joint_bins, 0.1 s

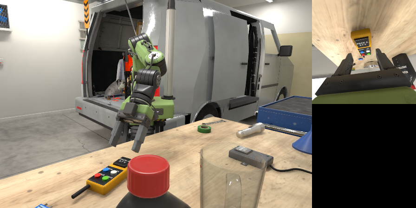R joints -1 62 26 65 43 13 6, 652 17 980, 55 -26 -80, 42 91 0, 69. Torso joints 275. Camera 1207 125 1219, -98 -4 -21, -4 100 2

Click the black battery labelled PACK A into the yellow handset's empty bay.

128 117 130 137 131 131 130 186 128
